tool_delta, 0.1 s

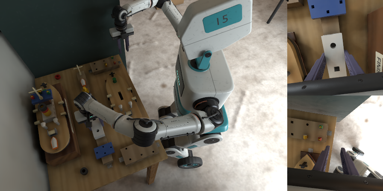R -123 873 903, 0 100 0, 92 0 39, 35. L -250 960 426, 1 100 0, -92 1 -39, 54. Base. Camera 1011, 0 84 54, 100 0 0

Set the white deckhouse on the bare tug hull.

R500500500 L500500492500500500490 B500500500
